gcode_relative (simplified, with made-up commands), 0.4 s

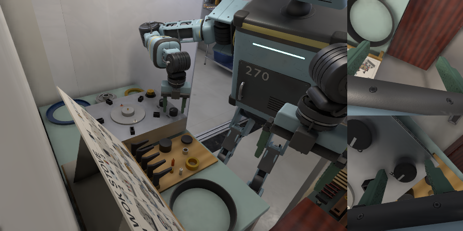R 325 -268 912, 0 0 -100, -66 75 0, 62. L 520 192 1098, 0 0 -100, 0 100 0, 110. Base. Camera 912 192 1426, -64 -50 -59, -66 75 8

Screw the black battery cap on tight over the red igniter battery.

T1 G91 G1 X40.7 Y21.2 Z13.8 A0.0 B0.0 C13.8 S62.5
